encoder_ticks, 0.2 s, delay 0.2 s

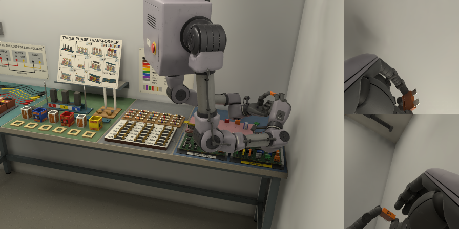R joints -1 2 88 139 -62 -101, 473 -33 292, 48 88 4, 20 -15 97, 20, tips 15 29 124, 22 64 126, 5 65 125, -11 40 66, -27 37 60. L joints 4 -5 80 121 -65 45, 484 5 296, 4 -49 87, -72 59 36, 13, tips 13 -26 124, 22 -64 126, 5 -44 66, -12 -42 59, -27 -39 53. Torso joints 608. Base. Camera -386 -1199 844, 28 86 -42, 95 -30 3
2041,2076,3044,3628,1342,903,20,15,29,124,22,64,126,5,65,125,-11,40,66,-27,37,60,2092,1995,2954,3426,1305,2556,13,13,-26,124,22,-64,126,5,-44,66,-12,-42,59,-27,-39,53,608,0,0,2048

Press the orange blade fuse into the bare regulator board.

2042,2067,3050,3615,1345,910,20,15,29,125,22,64,126,5,65,126,-11,40,66,-27,37,59,2093,1995,2954,3426,1305,2555,0,14,-30,123,22,-59,124,5,-44,66,-12,-42,58,-28,-39,54,608,0,0,2048
